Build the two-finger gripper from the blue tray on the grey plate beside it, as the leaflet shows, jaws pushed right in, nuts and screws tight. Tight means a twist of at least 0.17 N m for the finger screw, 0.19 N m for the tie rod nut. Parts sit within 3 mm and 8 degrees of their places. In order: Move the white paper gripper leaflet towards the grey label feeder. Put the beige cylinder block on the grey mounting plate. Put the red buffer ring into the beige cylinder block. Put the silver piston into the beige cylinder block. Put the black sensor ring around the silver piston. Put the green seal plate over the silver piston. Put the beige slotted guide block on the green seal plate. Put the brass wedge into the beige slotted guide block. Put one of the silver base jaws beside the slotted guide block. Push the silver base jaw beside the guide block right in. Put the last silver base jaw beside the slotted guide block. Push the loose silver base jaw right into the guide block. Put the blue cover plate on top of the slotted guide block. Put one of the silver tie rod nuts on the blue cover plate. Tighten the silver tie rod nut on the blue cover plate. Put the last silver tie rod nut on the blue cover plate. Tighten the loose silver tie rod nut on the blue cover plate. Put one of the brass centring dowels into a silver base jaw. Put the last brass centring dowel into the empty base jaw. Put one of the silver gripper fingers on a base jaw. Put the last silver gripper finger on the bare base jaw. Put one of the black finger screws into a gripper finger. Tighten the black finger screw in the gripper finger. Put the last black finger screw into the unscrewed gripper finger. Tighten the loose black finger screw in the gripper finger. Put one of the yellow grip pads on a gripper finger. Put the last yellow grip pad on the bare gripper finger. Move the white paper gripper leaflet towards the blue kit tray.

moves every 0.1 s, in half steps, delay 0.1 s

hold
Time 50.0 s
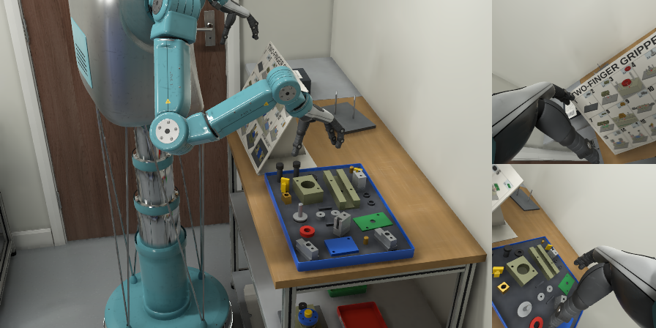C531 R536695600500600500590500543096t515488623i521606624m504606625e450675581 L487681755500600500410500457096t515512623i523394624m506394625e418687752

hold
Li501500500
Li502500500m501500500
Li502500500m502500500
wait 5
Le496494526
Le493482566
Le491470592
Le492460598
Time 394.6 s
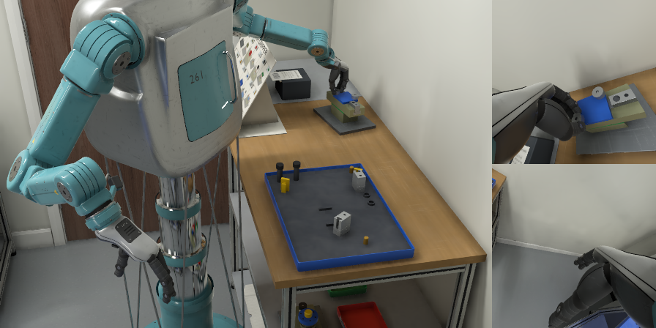C531 R445695476500600500586500449096t515488623i521606624m504606625e382676536 L570729757499600500421499439015t516467624i523437625m505436624e485651731

L500500502498562500500t501476491i498513496m501511496e524440525
L502500502498550500500t501478492m501510496
L501498504500544500500t500479492i499512496e511500498
L501498504500542500500t500481493i499511497m500509497
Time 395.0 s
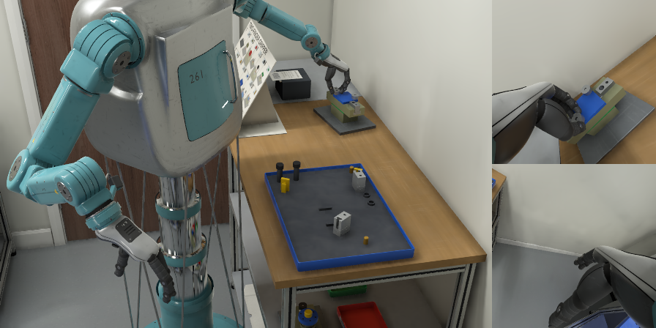C531 R445695476500600500586500449096t515488623i521606624m504606625e382675536 L570729757499600500402499478016t516468624i523437625m506437625e489643734

L502500502500544498500t499483494i499509497m500507497e499556475
L502500502500556500500t499484495m499507498
L502500502500570500500t499485495i498508498m499506498
L502500500498572500500
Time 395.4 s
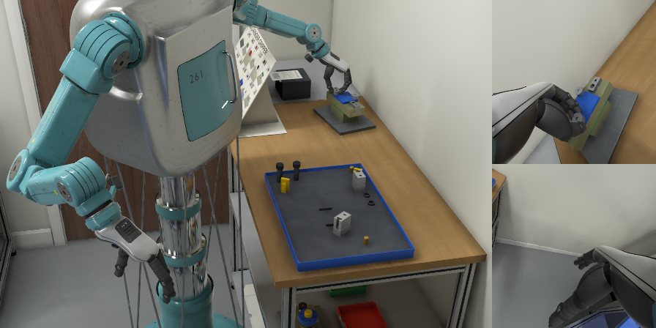C531 R445695476500600500586500449096t515488623i521606624m504606625e382675536 L570729757499600501400499508016t516468624i525438625m506436625e490651731

L502500500498546500500t499484495
Lt499483495i498509497
L502500500500504500500
hold
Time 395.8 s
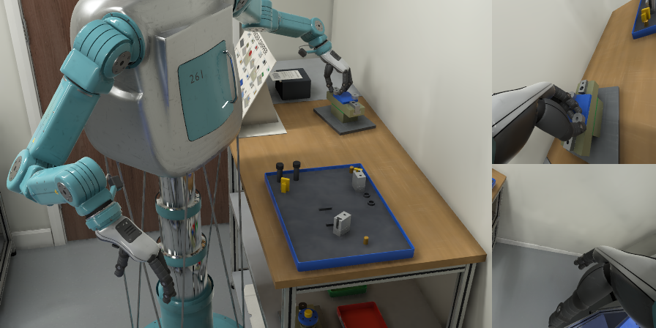C531 R445695476500600500586500449096t515488623i521606624m504606625e382675536 L570729757500600500409500541016t516468624i524437625m506437625e501653727

Lt498484495
hold
L502500500500492502500t499492498i499504499m500503499
L502500500500480502500t501500500i500499500m500500501
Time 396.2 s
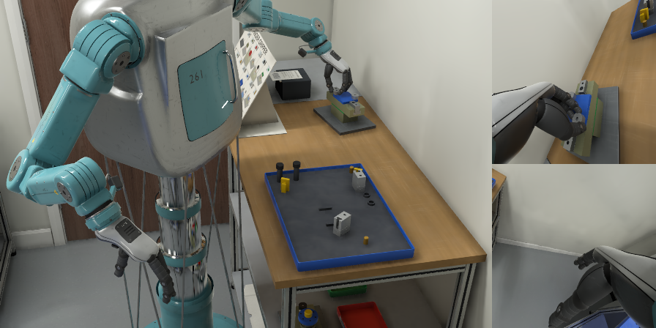C531 R445695476500600500586500449096t515488623i521606624m504606625e382675536 L570729757500600500409500541017t516469624i524438625m506437625e502653727

L502500500500464500500t500501500m500499500
L502500500500448500500t500501500i500498500m500498500
L500500500500440500500t500501500i500498500m500498500
L500500498500440500500t500502500i500498500m500497500
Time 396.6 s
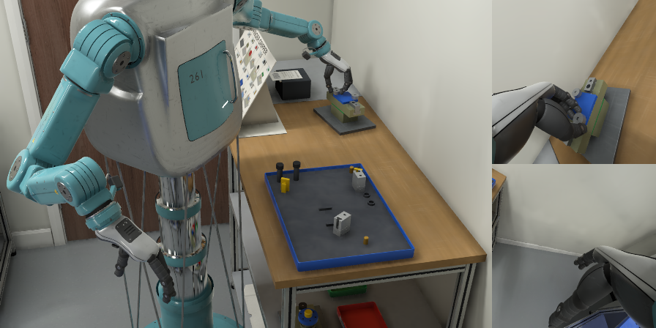C531 R445695476500600500586500449096t515488623i521606624m504606625e382675536 L570729758499600501400499507022t516472625i524435626m506435625e490651731

L499502496500442500500t500503500i500497500e472474517
L501500496498446498500e477498504
L501500496498446498500t499501500e476528487
L500500498500446498500
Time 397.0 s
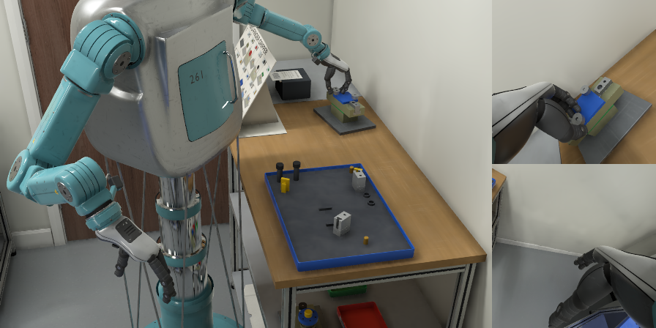C531 R445695476500600500586500449096t515488623i521606624m504606625e382675536 L570729757499600500405499468027t516474625i524432626m506433625e485650732

L502500500500434500500t499500500m501499500
L502500502500414500500
L502500502502398500500
L502500502502390500500
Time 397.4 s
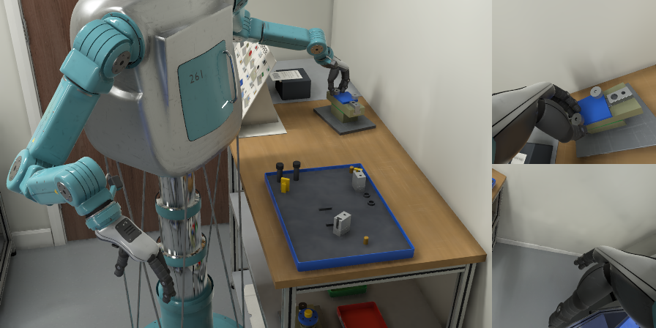C531 R445695476500600500586500449096t515488623i521606624m504606625e382675536 L570729757500600499439499421028t515474625i524432626m507432625e486663722

L502500500502388500500
L500500500502388502500
L500500500502388502500
L502500500502386502500
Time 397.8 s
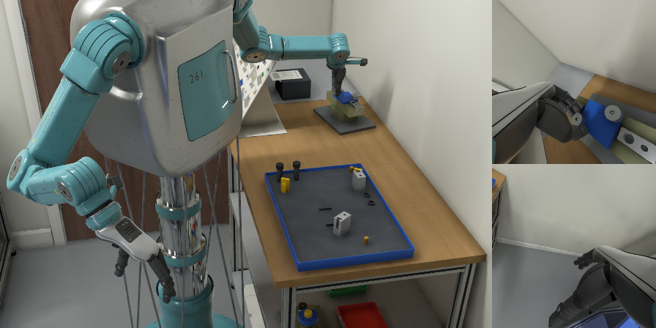C531 R445695476500600500586500449096t515488623i521606624m504606625e382675536 L571729757501600500516499401028t515474625i524432626m507432625e505671710

L500500498502408502500
L498498498500450502500
hold
hold
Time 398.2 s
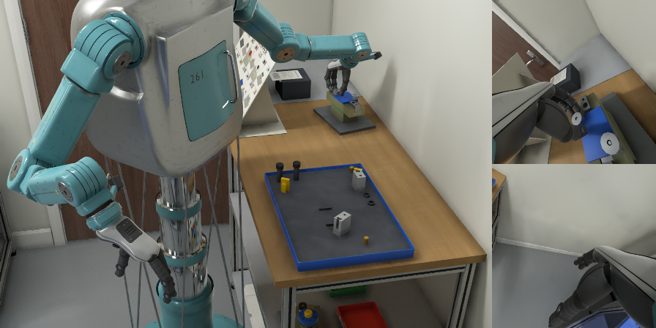C531 R445695476500600500586500449096t515488623i521606624m504606625e382675536 L571729757500600500556500417028t515474625i524432626m507432625e519666705

hold
hold
Le498492512
L500500500e496488520
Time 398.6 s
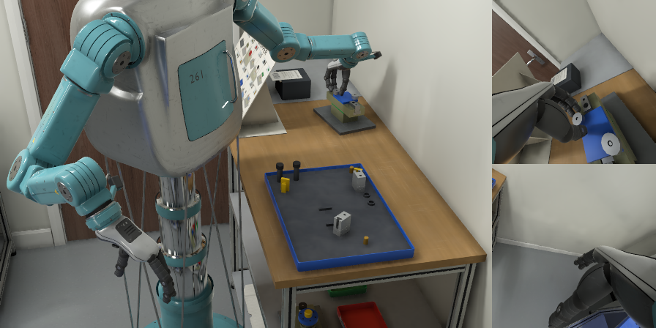C531 R445695476500600500586500449096t515488623i521606624m504606625e382675536 L571729757500600500555500417028t515474625i524432626m507432625e519666706

Le497488518
hold
hold
hold
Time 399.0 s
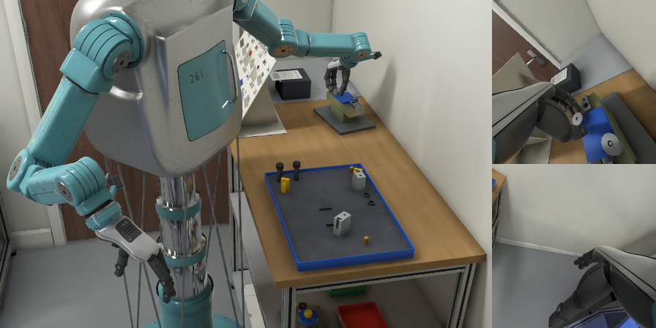C531 R445695476500600500586500449096t515488623i521606624m504606625e382675536 L571729757500600500555500417028t515474625i524432626m507432625e519664708

L500500500500504500500t500497500i500503500m500502500
L500500500500508500500t500494500i500506500m500505500
L500502500500516500500
L500502500500530500500t500499500i500501500m499500500
L500502500500562500500t500493497i499504498m499503498
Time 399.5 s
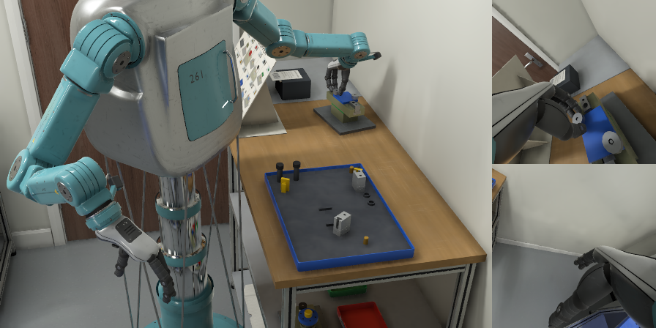C531 R445695476500600500586500449096t515488623i521606624m504606625e382675536 L571729757500600500548500412020t515470625i524436626m507435626e514666710

L500502500500594500500t501484495i498508497m500507497
L498500500500608500500t502478491i498511496m500511495e389490558
L496498499500612500500t503470487i498514495m500514494
L498498502498612500500t502469486i498515495m499515494
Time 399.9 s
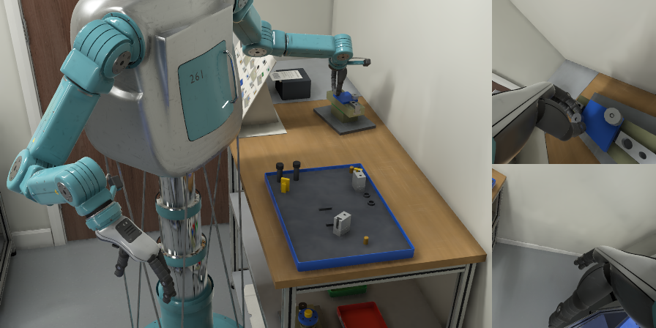C531 R445695476500600500586500449096t515488623i521606624m504606625e382675536 L571729757500600500493500400016t516468624i524438625m506436625e498666718

L498498502498610500500t501469486i497516494m499516493
L500498502500596500500t501470486e464434548
L500500502500584500500t500473488i497514495m500515494
L500500502498574500500t499475490i498512496m500513495
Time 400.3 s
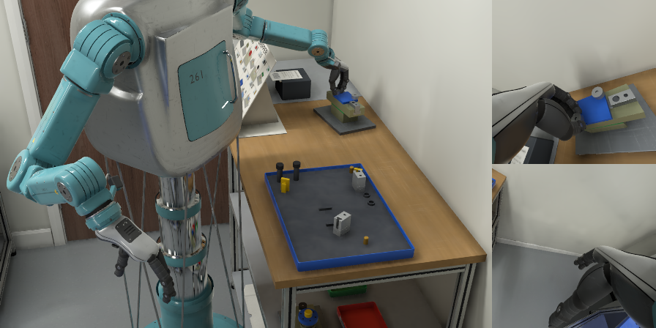C531 R445695476500600500586500449096t515488623i521606624m504606625e382675536 L570729756499600501421499439015t517467623i524438625m506436624e485652730

L499500504498562500500t499477491i498511496m500512495e519444526
L499498504500552500500t499479492i499510497m500512495e518472512
L501498506500548500500t499481493i499509497m500510496
L503498507500548500500t499483494i499508498
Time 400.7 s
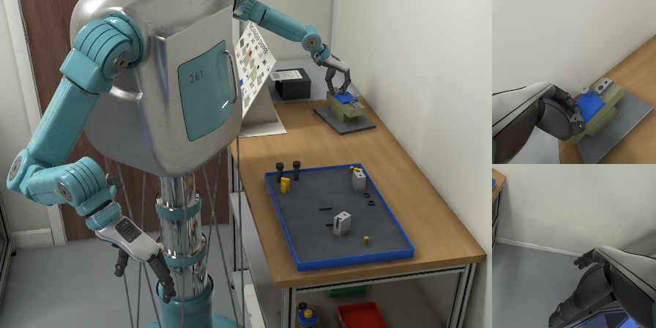C531 R445695476500600500586500449096t515488623i521606624m504606625e382675536 L570729757499600500403499475015t516467624i524438625m506436625e487645734

L501500504500554500500t498484494i498507498m500509497e515550474
L501500504500564500500m500508497
L503500505498572500500t498484495
L504500503498560500500t498482493i498508497m499509496
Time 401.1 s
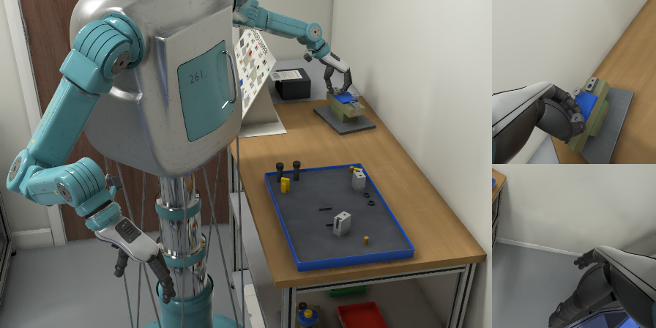C531 R445696476500600500586500449096t515488623i521606624m504606625e382675536 L570729757499600501402499522016t517468624i524438625m507436625e496653728

L504498503498532500500t498479493i498509497m499510496
L504498503500510500500t498479492
Lt498476491i498510497m500511496
hold
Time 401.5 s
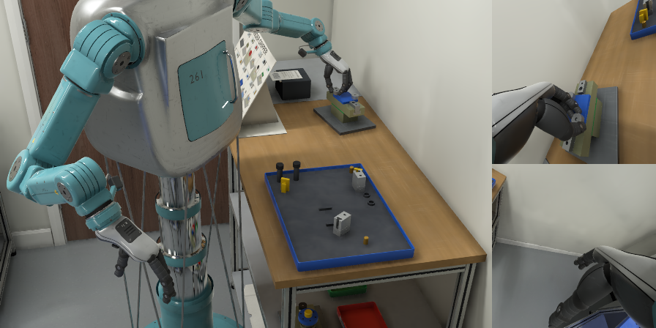C531 R445695476500600500586500449096t515488623i521606624m504606625e382675536 L570729757500600500409500542016t517468624i524438625m506436624e502653727

L504500503500498500500t498481493i499508497m500509496
L504500503500486500500t499493498i500503499m500503499
L504500503500472500500t500501500i500499500m499500500
L504500503500456500500t500501500m500499500
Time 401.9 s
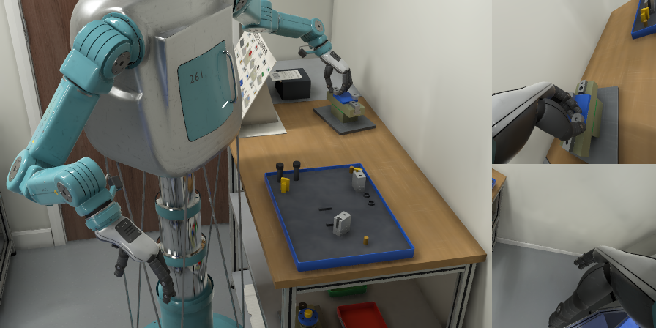C531 R445695476500600500586500449096t515488623i521606624m504606625e382675536 L570729757500600500407500536017t516469624i524438625m506436625e498653728

L502500502500444500500t500501500i499498500m500498500
L500500502500440500500t500501500i500498500m500497500e453470523
L500500500500440500500t500502500i500498500
L501500496500444500500i500498500m500499500e480470517
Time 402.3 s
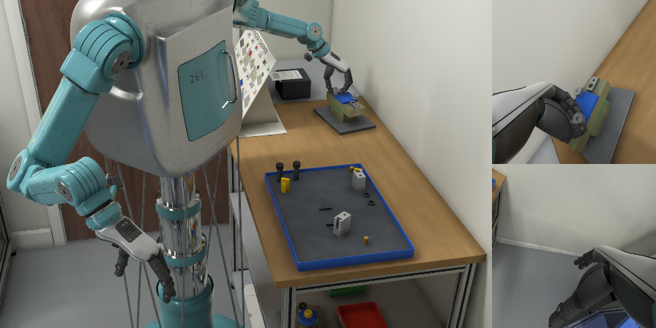C531 R445695476500600500586500449096t515488623i521606624m504606625e382675536 L570729758499600501400499498023t517471624i524435625m506433625e489648732

L501500494498448498500m500501500e478506500
L500500498498448498500m500501500e474536485
L502498500500444500500t499501500i500499500m500499500
L502500500502428500500
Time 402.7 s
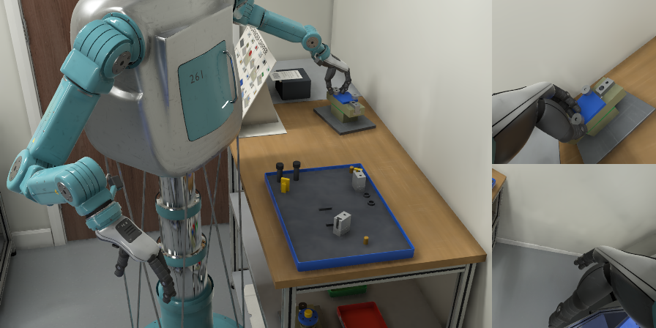C531 R445696476500600500586500449096t515488623i521606624m504606625e382675536 L570729757499600499408499461025t516473624i524433625m506433625e484652730

L502500502502410500500t499501500
L502500502502396498500t499501500
L502500500502390500500
L502500500502386500500i500499500
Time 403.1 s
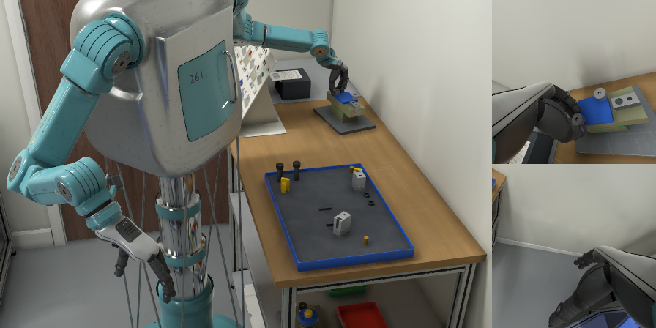C531 R445695476500600500586500449096t515488623i521606624m504606625e382675536 L571729757500600500452500412027t515474624i524432625m506432625e490667719

L500500500502386500500t500501500
L500500498502388502500
L502500498500392502500
L500500498500420502500
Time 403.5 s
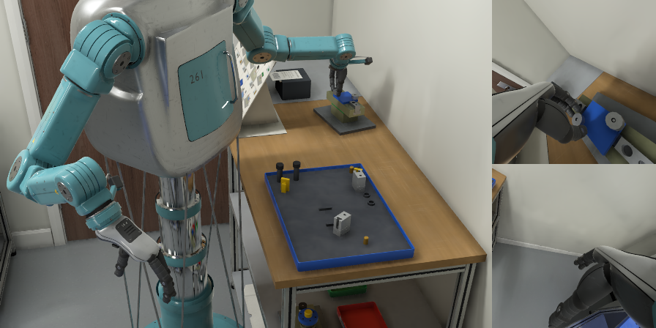C531 R445695476500600500586500449096t515488623i521606624m504606625e382675536 L571729757501600500531500405028t515475624i524432625m506432625e513669708

L498500500502462502500
hold
L498500500
hold
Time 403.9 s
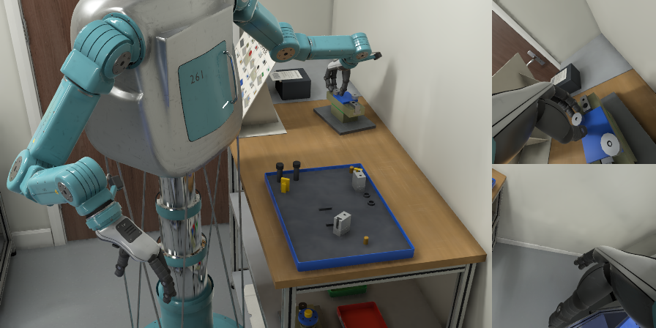C531 R445695476500600500586500449096t515488623i521606624m504606625e382675536 L571729757500600501555501417028t515475624i524431625m506432625e519666706

hold
hold
Le500492510
Le499486518
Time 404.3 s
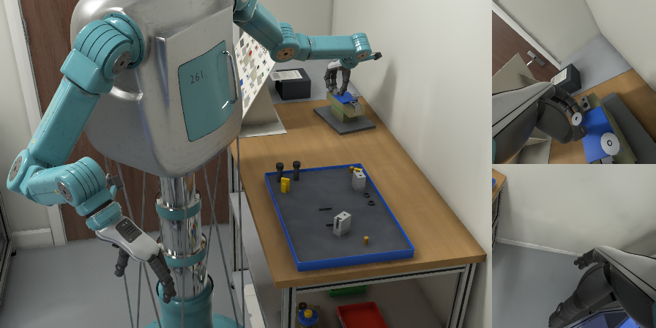C531 R445695476500600500586500449096t515488623i521606624m504606625e382675536 L571729757500600501555501416028t515475624i524431625m506432625e519666706

hold
Le498492512
hold
hold
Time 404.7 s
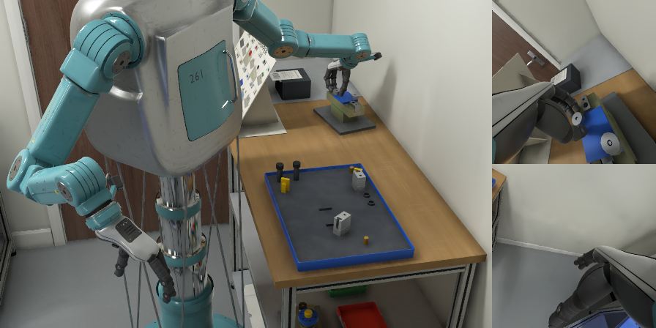C531 R445695476500600500586500449096t515488623i521606624m504606625e382675536 L571729757500600501555501416028t515475624i524431625m506432625e518664709

hold
L500500500498502500500t500497500i500503500m500502500
L500500500498506500500t500495500i500505500m500504500
L500500500498516500500
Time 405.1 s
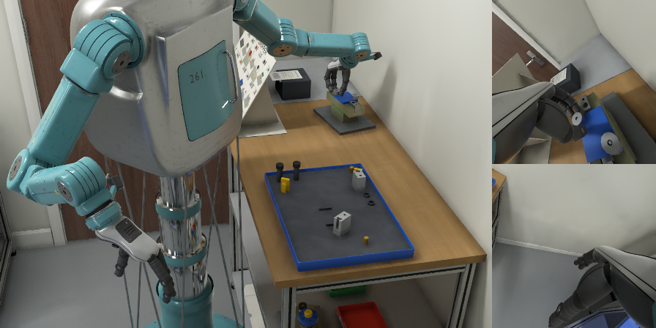C531 R445695476500600500586500449096t515488623i521606624m504606625e382675536 L571729757500600500554500416025t515473624i524433625m506433625e518664709

L500500500500532500500t500496500i500504500m500504500
L500500500500564500500t500497499i500502499m500501499
L500500500500594500500t501484495i499508497m500507497
L498500500498608500500t503471488i498514495m500513494
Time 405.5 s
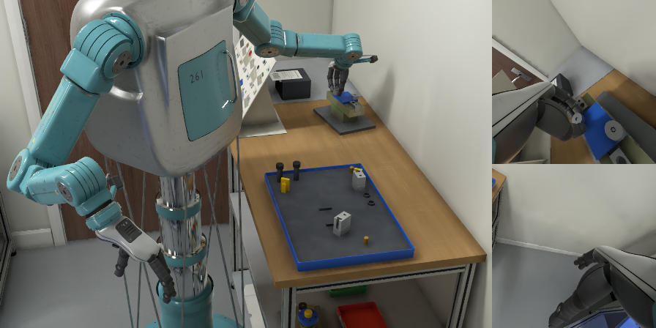C531 R445695476500600500586500449096t515488623i521606624m504606625e382675536 L571729757499600500512500401018t516469624i524437625m506436624e504666715

L498500500498610500500t504467484i497516494m500516493e401472556
L500500500498610498500t504466484i497517494m499517493
L500498502498608498500t503467485
L500498502498596498500t503469485m499516493e465436546
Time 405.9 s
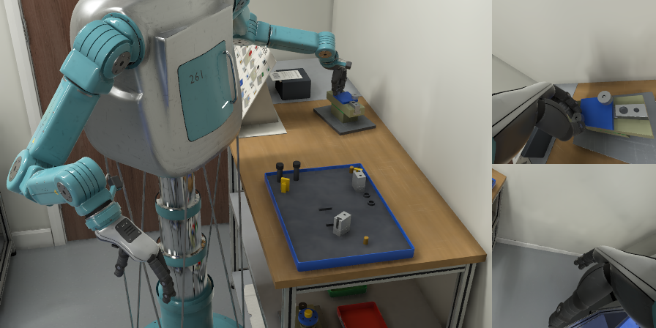C531 R445695476500600500586500449096t515488623i521606624m504606625e382675536 L570729757499600500445499416015t516467623i524437625m505437624e489662724

L500500502500582500500t502472488i497516495m500514494
L500500500498572500500t501477491i498513496m501511495
L502500502498562500500t501480492i498511496m501509496e523442527
L502500502500552500500t501483494i498509497m501508497e522470512
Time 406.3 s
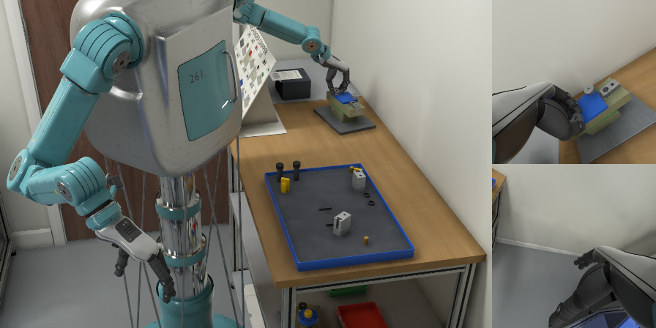C531 R445695476500600500586500449096t515488623i521606624m504606625e382675536 L570729757499600499406499466016t516468624i524437625m506437624e487645734

L502500502500546500500t501485495
L502498502500544500500t500487496i499507498m500506498
L502500502500548500500t500484495i499508498m500507498e509550475
L502500502500560500500t500481493i498509497m500508497
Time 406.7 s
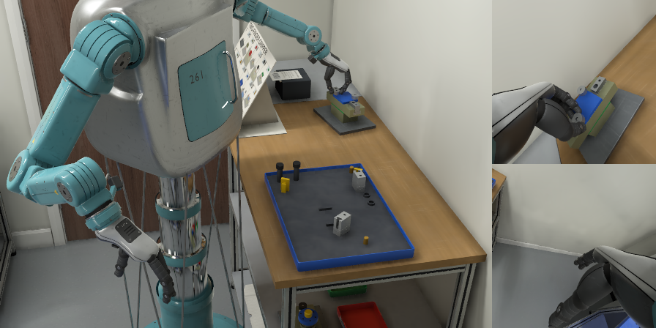C531 R445695476500600500586500449096t515488623i521606624m504606625e382675536 L570729757499600500400499499017t516469624i524437625m506437625e489649732

L500502500498572500500t500479493i498510497
L502500500498568500500t500478492i498511496m500510496
L502500500498542500500t500477492i498512496
hold
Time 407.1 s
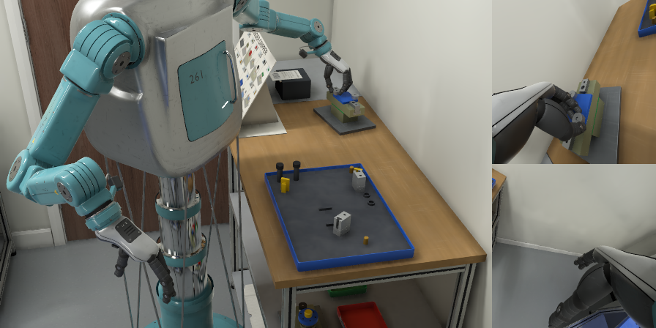C531 R445695476500600500586500449096t515488623i521606624m504606625e382675536 L570729757500600500408500539016t516468624i524438625m506437625e499653728

hold
Lt500479493i498511497
Lt500482494i498509497m499508497
L502500498500490500500t500491498i499504499m500504499
L502500498500476500500t500500499i500500499m501500500
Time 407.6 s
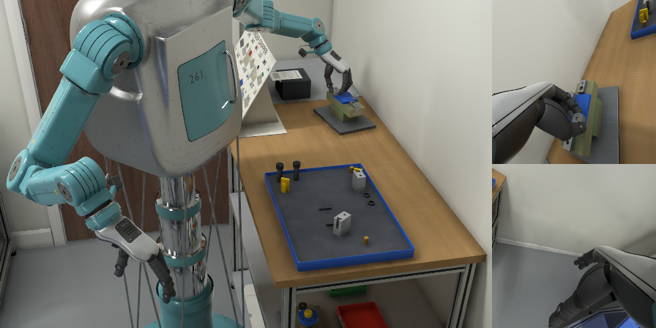C531 R445695476500600500586500449096t515488623i521606624m504606625e382675536 L570729757500600500409500541016t516469624i524438625m506437625e501653727

L500500500500460500500t500501500i500499500m500499500
L500500500500448502500i500498500m500498500
L498500500500442500500t500501500i500497500m500497500
L498500498500440500500t501502500i500497500m500497500e465462524
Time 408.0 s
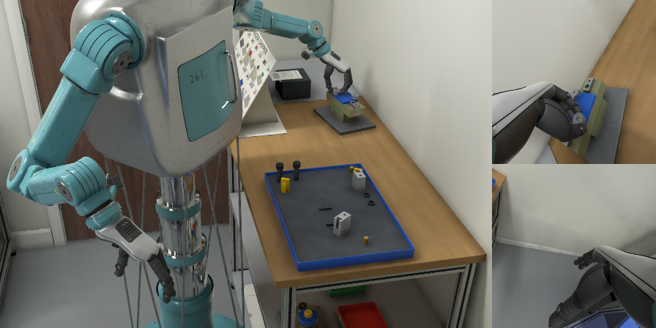C531 R445695476500600500586500449096t515488623i521606624m504606625e382675536 L570729758499600500401499517021t516471624i524436625m506436625e493652729

L499502496498442500500i500497500e480464520
L501502496498448498500t500502500i500499500e482488507
L503500496498450498500m500499500e477522491
L502498498500448500500t499501500
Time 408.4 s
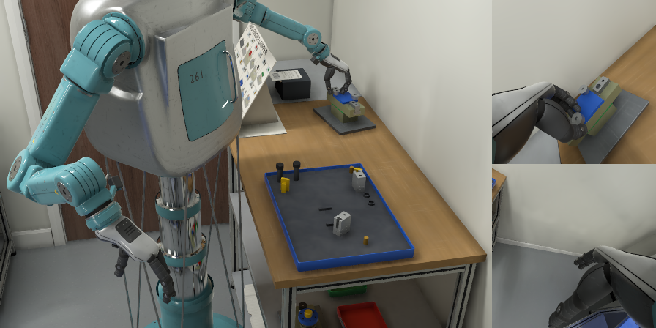C531 R445695476500600500586500449096t515488623i521606624m504606625e382675536 L570729757499600500404499472026t516474624i524432625m506433625e486649732

L500500500500434500500t499501500i500499500m500499500
L502500502502414500500
L502500502502400500500
L502498502502392500500
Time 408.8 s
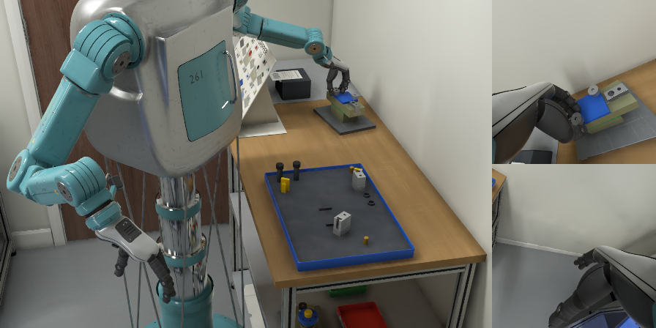C531 R445695476500600500586500449096t515488623i521606624m504606625e382675536 L570729757500600499431499427028t515474624i524432625m507432625e486662724

L500500500502388500500
L502502500502386502500
L502502498502388502500
L500500498500390502500
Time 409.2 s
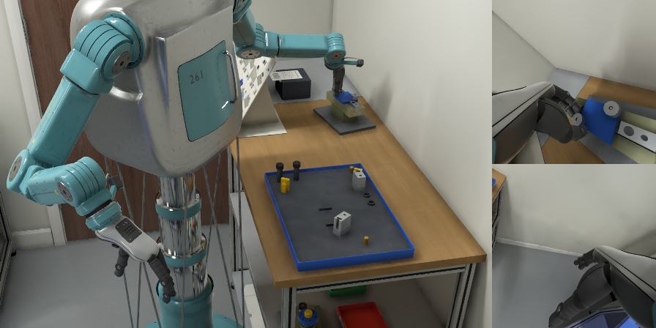C531 R445695476500600500586500449096t515488623i521606624m504606625e382675536 L571729757501600499505499400028t515474624i524432625m507432625e504670712

L500500498500408502500
L498500500500448502500
L498500500
L498500500
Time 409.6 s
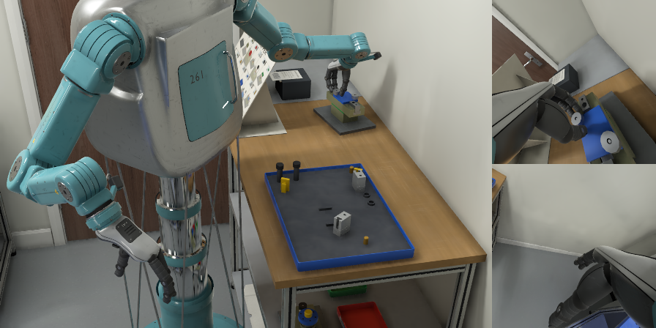C531 R445695476500600500586500449096t515488623i521606624m504606625e382675536 L571729757500600499555499416028t515475624i524432625m507432625e519666706

hold
hold
Le500492510
Le499486518
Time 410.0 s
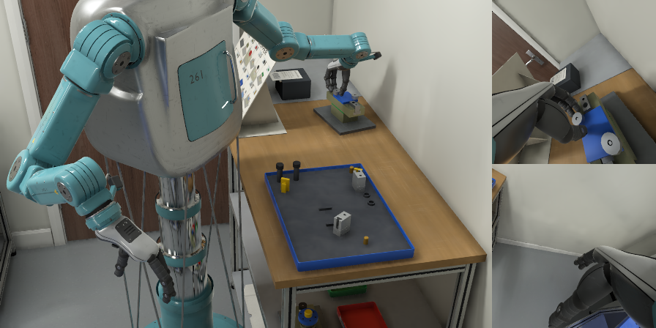C531 R445695476500600500586500449096t515488623i521606624m504606625e382675536 L571729757500600499554499416028t515475624i524432625m507432625e519666707

Le497486518
hold
hold
hold
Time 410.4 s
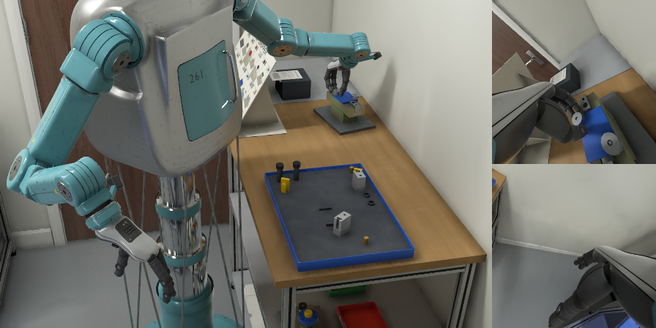C531 R445695476500600500586500449096t515488623i521606624m504606625e382675536 L571729757500600500554500416028t515475624i524432625m507432625e518664709

L498500500500502500500t500496500i499504500m500504500
L498500500502506502500t500495500m500505500
L500500500502516502500i500504500m500505500
L500500500500532500500t499500500i500499500m500501500
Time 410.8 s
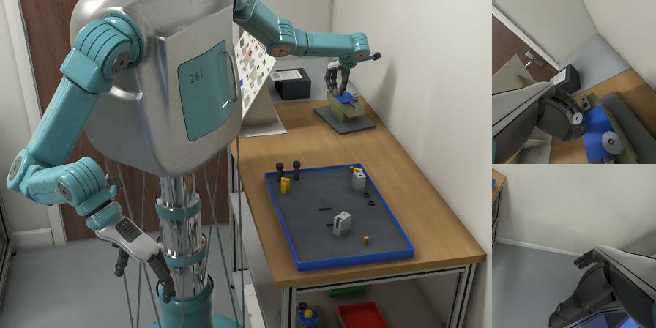C531 R445695476500600500586500449096t515488623i521606624m504606625e382675536 L571729757499600500550501413021t516471624i524435625m507435626e517664710

L500500500498564498500t501489497i499505499m500505498
L500500500498594500500t502477492i498511497m499511495e398502553
L498500500500608500500t504467485i498517494m499516492
L500498500500610500500t503467484i498516494m499516492
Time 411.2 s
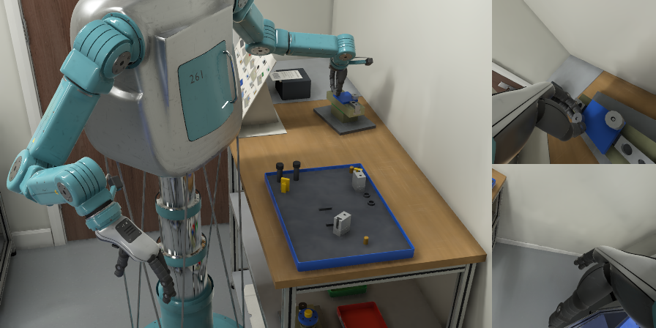C531 R445696476500600500586500449096t515488623i521606624m504606625e382675536 L571729757499600500502500400016t516468624i523437625m506437625e503666716

L500498500498612500500t502467485i498517494m500517493e419454551
L500498502498610500500t502469486
L502498502498594498500t501471487i497516494m499516493
L502500500498578498500t501475489i497513495m499513494
